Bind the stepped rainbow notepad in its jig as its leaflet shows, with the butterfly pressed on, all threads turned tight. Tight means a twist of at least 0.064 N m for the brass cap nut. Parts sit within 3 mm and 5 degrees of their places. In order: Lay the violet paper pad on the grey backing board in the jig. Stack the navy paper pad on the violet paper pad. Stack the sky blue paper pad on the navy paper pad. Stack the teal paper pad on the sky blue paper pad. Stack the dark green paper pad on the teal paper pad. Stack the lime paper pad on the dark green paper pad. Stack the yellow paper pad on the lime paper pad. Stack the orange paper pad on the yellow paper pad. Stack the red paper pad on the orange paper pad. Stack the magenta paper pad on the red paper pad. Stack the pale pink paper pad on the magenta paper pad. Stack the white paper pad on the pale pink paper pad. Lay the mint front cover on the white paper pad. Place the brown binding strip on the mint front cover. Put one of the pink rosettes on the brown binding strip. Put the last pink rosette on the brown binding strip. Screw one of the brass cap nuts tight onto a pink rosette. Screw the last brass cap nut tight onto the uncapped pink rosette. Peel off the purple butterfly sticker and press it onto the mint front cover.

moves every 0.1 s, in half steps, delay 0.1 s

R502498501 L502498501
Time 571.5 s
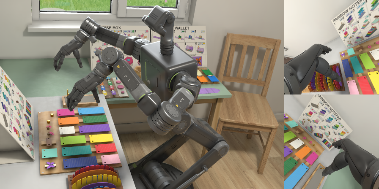C530 R432703652501600500411501454096t515488623i521606624m504606625r487607622l472604602e447684736 L463694560500600500589500546096t515512623i521394624m504394625r487393622l472396602e540683528

B503497494
B510489479
B517480463
B520475456
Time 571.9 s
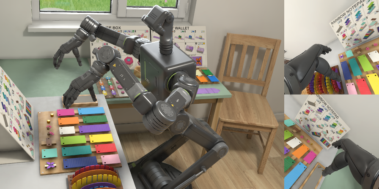C530 R425703664500600500408500461096t515488623i521606624m504606625r487607622l472604602e446684745 L449694570500600501592500539096t515512623i521394624m504394625r487393622l472396602e527683532

B518478462
B511487478
hold
hold
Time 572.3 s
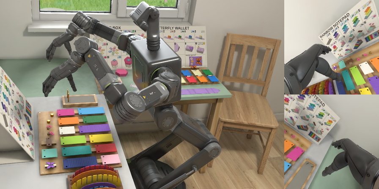C530 R419703675501600500406501467096t515488623i521606624m504606625r487607622l472604602e445684757 L438694580500600500594500533096t515512623i521394624m504394625r487393622l472396602e510683538

hold
hold
hold
hold
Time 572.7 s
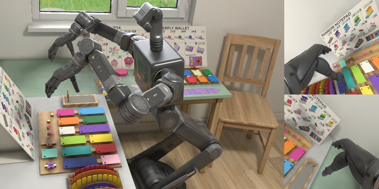C530 R419703675501600500406501467096t515488623i521606624m504606625r487607622l472604602e445684756 L438695580500600500594500533096t515512623i521394624m504394625r487393622l472396602e510683538

hold
hold
hold
hold
